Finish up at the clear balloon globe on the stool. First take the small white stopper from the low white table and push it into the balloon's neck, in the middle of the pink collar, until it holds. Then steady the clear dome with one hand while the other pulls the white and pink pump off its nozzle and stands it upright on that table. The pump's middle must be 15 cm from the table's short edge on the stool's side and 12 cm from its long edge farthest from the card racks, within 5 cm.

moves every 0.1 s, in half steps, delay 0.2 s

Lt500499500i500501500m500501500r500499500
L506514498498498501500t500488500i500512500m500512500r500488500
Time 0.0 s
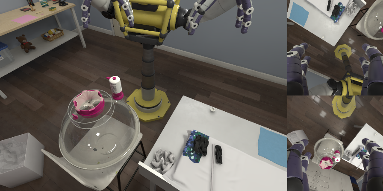C547 R454582455500600500600500503202t529383735i529616735m471616735r471384735e381524544 L581580425500600500400500497201t529617735i529383734m471383734r471617734e664532501

L514534492496496501500i500512500m500512500r500488500
L527560486493494501500t500489500i500511500m500511500r500489500
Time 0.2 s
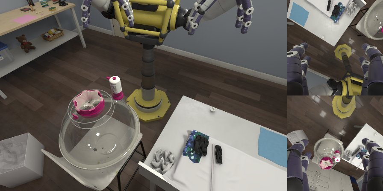C547 R454582455500600500600500503202t529383735i529616735m471616735r471384735e381524544 L581580425500600500400500497201t529616735i529384735m471384735r471616735e664532501

L535580483488490501500t500494500i500511500m500511500r500489500
L541594481487490503500t500495500i500511500m500511500r500489500
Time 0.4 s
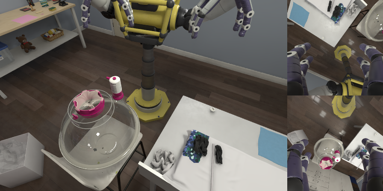C547 R454582455500600500600500503202t529383735i529616735m471616735r471384735e381524544 L583585424500600498400500495185t529606735i529395735m471395735r471605735e666534501

L542596482485490504500t500495500i500511500m500511500r500489500
L543600484485488504500t500493500i500511500m500511500r500489500
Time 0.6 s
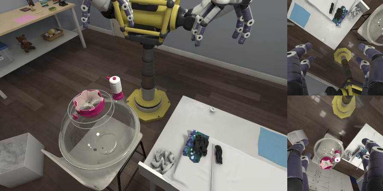C547 R454583455500600500600500503202t529383735i529616735m471616735r471384735e380524544 L587594422500600494400499491175t529601735i529401735m471401735r471599735e671539502

L543600487484488502500t500492500i500511500m500511500r500489500e568588506
L543596490486490501500t500492500i500511500m500511500r500489500e565596502
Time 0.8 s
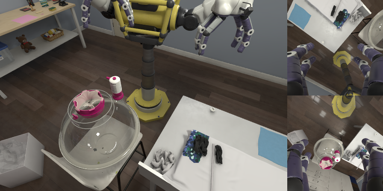C547 R454583455500600500600500503202t529383735i529616735m471616735r471384735e380524544 L591605420499599488401498487165t529598735i529408735m471408735r471593735e678546503

L543598490486490501500t500492500i500511500m500511500r500489500
L544600491486488501500t500491500i500511500m500511500r500488500
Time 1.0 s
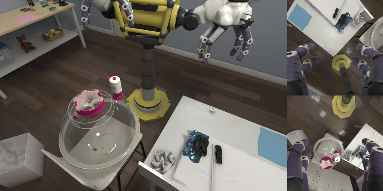C547 R454582455500600500600500503202t529383735i529616735m471616735r471384735e380524544 L596616418499599483402496483152t529592735i529415735m471415735r471585735e685555504

L543596494487488503500t500491500i500512500m500512500r500488500
L533578497490492500500t500491500i500512500m500512500r500488500
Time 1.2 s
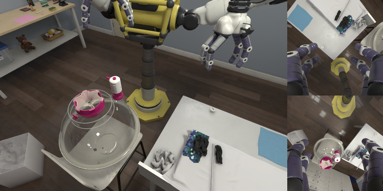C547 R454582455500600500600500503202t529383735i529616735m471616735r471384735e380524544 L600626417499597478402494479140t529588735i529421735m471421735r471579735e692566504

L522554498493496498500t500491500i500512500m500512500r500488500
L513532500496496498500t500490500i500512500m500512500r500488500
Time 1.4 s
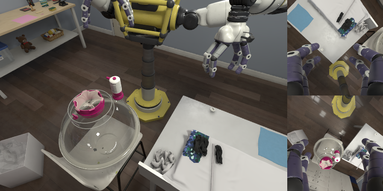C547 R454583455500600500600500503202t529383735i529616735m471616735r471384735e380524544 L605636416498596473404491475127t529581735i529428735m471428735r471571735e699580504

L510524500498496497500t500490500i500512500m500512500r500488500
L514526499498496497500t500490500i500512500m500512500r500489500
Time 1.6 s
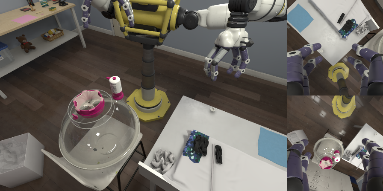C547 R454582455500600500600500503202t529383735i529616735m471616735r471384735e380524544 L607641416499596470404491474114t529576735i529436735m471436735r471564735e702592503

L513526500t500489500i500505500m500505500r500495500
L513528500499498498500t500488500i500505500m500505500r500496500e499596470
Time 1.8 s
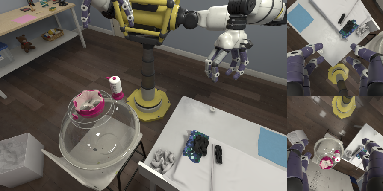C547 R454582455500600500600500503202t529383735i529616735m471616735r471384735e380524544 L608643415500595469404491473100t529569735i529443735m471443735r471557735e703598502

L513528500498496497500t500488500e489614463
L513536500498496497500t500497499i500507499m500507499r500493499e481624459
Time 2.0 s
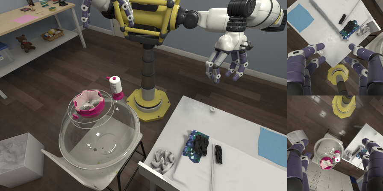C547 R454582455500600500600500503202t529383735i529616735m471616735r471384735e381524544 L609646415499595468404490472089t529562735i529447735m471447735r471553735e703606500

L520548500498498494500t500490498i500518496m500518496r500481496e480596480
L522556503498498491500t500496499i500505499m500505499r500495499e488584497
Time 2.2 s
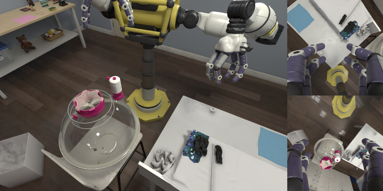C547 R454582455500600500600500503202t529383735i529616735m471616735r471384735e380524544 L610649415498594466405488471080t529555735i529449735m471449735r471552735e701624494

L525554503498496491500t500497501i500494501m500494501r500505501e497554512
L524556502498496491500i500489502m500489502e502542522
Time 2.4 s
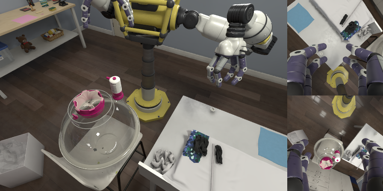C547 R454582455500600500600500503202t529383735i529616735m471616735r471384735e381524544 L612654415499594465405489471066t529551734i529459733m471459733r471541733e698640491

L527556502498496491500e506536531
L526558505497498492500e501544534
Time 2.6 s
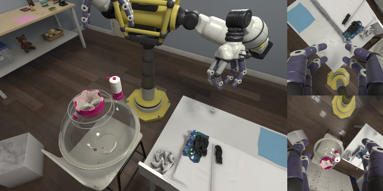C547 R454583455500600500600500503202t529383735i529616735m471616735r471384735e381524544 L615660415501593464405490470071t529550734i529453734m471453734r471546734e697649492

L529568505497498492500e498562540
L535582506497496492500e495580552
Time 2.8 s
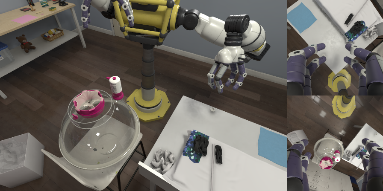C547 R454582455500600500600500503202t529383735i529616735m471616735r471384735e380524544 L618666415503593464405492470075t529551735i529450734m471450734r471550734e697654495

L540594509494496492500e490594569
L543598512493496491500e489596580
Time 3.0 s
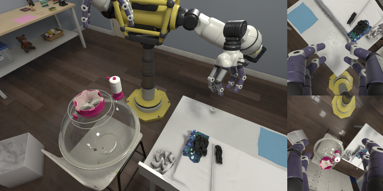C547 R454582455500600500600500503202t529383735i529616735m471616735r471384735e380524544 L621674416505593462405493469075t529551735i529450734m471450734r471550734e697661499

L544598514493496491500
L545602516494496492500
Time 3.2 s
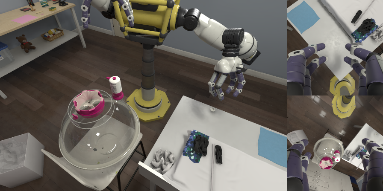C547 R454583455500600500600500503202t529383735i529616735m471616735r471384735e380524544 L625684417508592461405494468075t529551735i529450734m471450734r471550734e696672506

L544600517494496492500
L543596520494496492500
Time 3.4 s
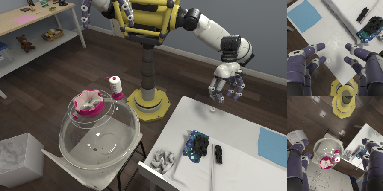C547 R454583455500600500600500503202t529383735i529616735m471616735r471384735e380524544 L630694418511591459405496468075t529551735i529450734m471450734r471550734e694682516

L538586519494496492500
L529564515494498495500e508504582
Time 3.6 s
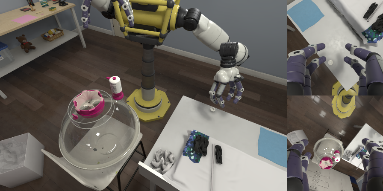C547 R454582455500600500600500503202t529383735i529616735m471616735r471384735e380524544 L635705419513590458406498467075t529551735i529450734m471450734r471550734e693689526

L520544512495498496500e518480559
L511518507e512484529
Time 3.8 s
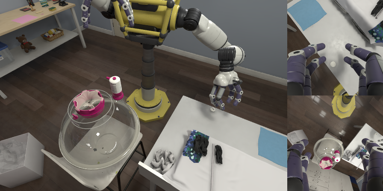C547 R454582455500600500600500503202t529383735i529616735m471616735r471384735e380524544 L638714421516589456406499465075t529551735i529450734m471450734r471550734e691694537

hold
L500500500
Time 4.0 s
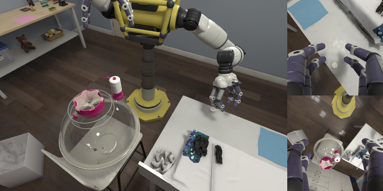C547 R454582455500600500600500503202t529383735i529616735m471616735r471384735e380524544 L640717422517588455406500465075t529551735i529450734m471450734r471550734e694691543

hold
L498508504t500490499i500509500m500509500r500491500e504492505
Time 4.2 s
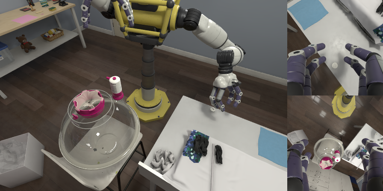C547 R454582455500600500600500503202t529383735i529616735m471616735r471384735e381524544 L640717422517587455406500465075t529551735i529450734m471450734r471550734e694691544

L494524512t500487499i500512500m500512500r500488500e515476519
L492540522t500487500i500512500m500512500r500488500e516474533
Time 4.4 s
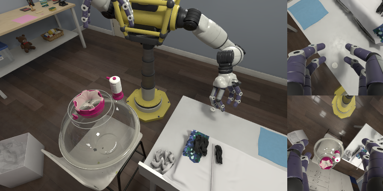C547 R454582455500600500600500503202t529383735i529616735m471616735r471384735e381524544 L640717422517587455406500465075t529551735i529450734m471450734r471550735e694691544

L489552529500498500500t500489500i500511500m500511500r500488500e505494542
L489556531t500489500i500511500m500511500r500488500
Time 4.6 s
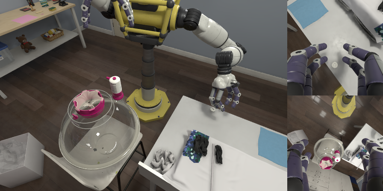C547 R454582455500600500600500503202t529383735i529616735m471616735r471384735e381524544 L640721424517588455407500464056t529540734i529458734m471458734r471541735e695689546

L489554529t500489500i500511500m500511500r500488500
L490548526t500495500i500505500m500505500r500495500
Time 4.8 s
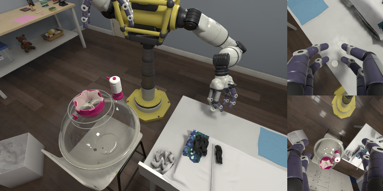C547 R454582455500600500600500503202t529383735i529616735m471616735r471384735e381524544 L638727427518588455407500463044t529534734i529464734m471464734r471535735e696687550

L492538519t500497500i500505500m500505500r500496500
L494530515i500502499m500502499r500497499
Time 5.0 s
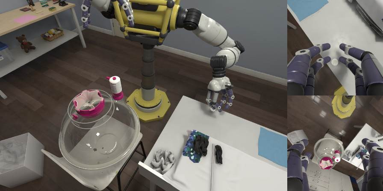C547 R454582455500600500600500503202t529383735i529616735m471616735r471384735e381524544 L637732430518587455407501463030t529527734i529471734m471471734r471528735e695689554

L494528512t500494498i500508497m500508497r500491497
L496528511t500499500i500501500m500501500r500498500
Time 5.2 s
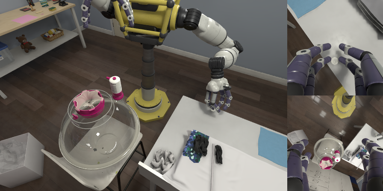C547 R454582455500600500600500503202t529383735i529616735m471616735r471384735e381524544 L637736431518587455407500463027t529526734i529473734m471473734r471526735e694690557

L497528512t500495498i500507498m500507498r500493498
L496522511t500501501i500497501m500497501r500502501
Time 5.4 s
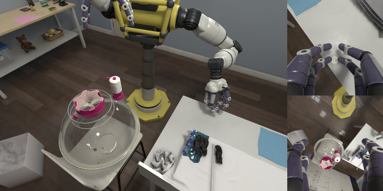C547 R454582455500600500600500503202t529383735i529616735m471616735r471384735e381524544 L636739433518587455407500464021t529523733i529476733m471476733r471522733e694691559

Lt500502501i500499501m500499501r500503501
Li500497502m500497502
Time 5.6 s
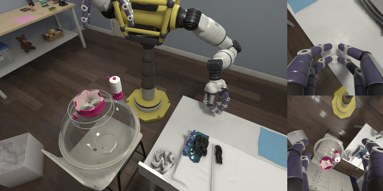C547 R454582455500600500600500503202t529383735i529616735m471616735r471384735e381524544 L636742434518588455407500464018t529522733i529478733m471478733r471520733e693691562

L500500500500498500500
hold
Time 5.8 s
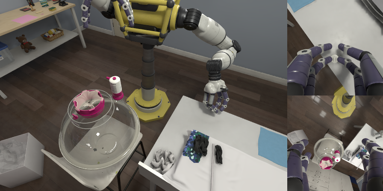C547 R454582455500600500600500503202t529383735i529616735m471616735r471384735e381524544 L635743434518587455407500464022t529524734i529476734m471476734r471523734e693692563

L500500500500500500500
Lt500495500i500505500m500505500r500496500
